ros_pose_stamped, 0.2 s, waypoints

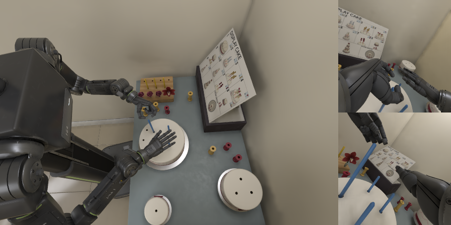R 410 -91 187, 44 30 -85, 80 29 52, 24, tips 47 87 62, 22 121 81, 4 125 90, -15 122 82, -33 103 71. L 379 6 277, 0 -89 -45, -100 0 1, 14, tips 14 -21 90, 14 -58 92, 6 -37 62, -8 -34 55, -18 -33 50. Base. Camera 446 -340 953, 4 46 -89, 97 -23 -7
right_pose: {position: {x: 0.4100, y: -0.0907, z: 0.1867}, orientation: {x: 0.536, y: 0.798, z: 0.256, w: 0.101}}
right_gripper: {position: 0.0237}
right_thumb: {thumb_x: 0.0466, thumb_y: 0.0869, thumb_z: 0.0625}
right_index: {index_x: 0.0221, index_y: 0.1211, index_z: 0.0810}
right_middle: {middle_x: 0.0036, middle_y: 0.1252, middle_z: 0.0903}
right_ring: {ring_x: -0.0150, ring_y: 0.1218, ring_z: 0.0817}
right_little: {little_x: -0.0334, little_y: 0.1029, little_z: 0.0714}
left_pose: {position: {x: 0.3791, y: 0.0064, z: 0.2767}, orientation: {x: 0.605, y: -0.599, z: 0.369, w: 0.373}}
left_gripper: {position: 0.0139}
left_thumb: {thumb_x: 0.0144, thumb_y: -0.0207, thumb_z: 0.0901}
left_index: {index_x: 0.0142, index_y: -0.0575, index_z: 0.0915}
left_middle: {middle_x: 0.0057, middle_y: -0.0369, middle_z: 0.0618}
left_ring: {ring_x: -0.0085, ring_y: -0.0337, ring_z: 0.0550}
left_little: {little_x: -0.0182, little_y: -0.0326, little_z: 0.0496}
base: {forward: 0.0000, left: 0.0000, turn_left: 0.000}

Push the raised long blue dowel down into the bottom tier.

right_pose: {position: {x: 0.4071, y: -0.0630, z: 0.2102}, orientation: {x: 0.509, y: 0.814, z: 0.260, w: 0.105}}
right_gripper: {position: 0.0243}
right_thumb: {thumb_x: 0.0467, thumb_y: 0.0869, thumb_z: 0.0624}
right_index: {index_x: 0.0221, index_y: 0.1213, index_z: 0.0811}
right_middle: {middle_x: 0.0036, middle_y: 0.1291, middle_z: 0.0852}
right_ring: {ring_x: -0.0148, ring_y: 0.1214, ring_z: 0.0819}
right_little: {little_x: -0.0332, little_y: 0.1026, little_z: 0.0716}
left_pose: {position: {x: 0.3971, y: 0.0492, z: 0.2955}, orientation: {x: 0.596, y: -0.597, z: 0.383, w: 0.377}}
left_gripper: {position: 0.0141}
left_thumb: {thumb_x: 0.0144, thumb_y: -0.0203, thumb_z: 0.0903}
left_index: {index_x: 0.0138, index_y: -0.0576, index_z: 0.0914}
left_middle: {middle_x: 0.0057, middle_y: -0.0367, middle_z: 0.0616}
left_ring: {ring_x: -0.0085, ring_y: -0.0337, ring_z: 0.0552}
left_little: {little_x: -0.0177, little_y: -0.0329, little_z: 0.0492}
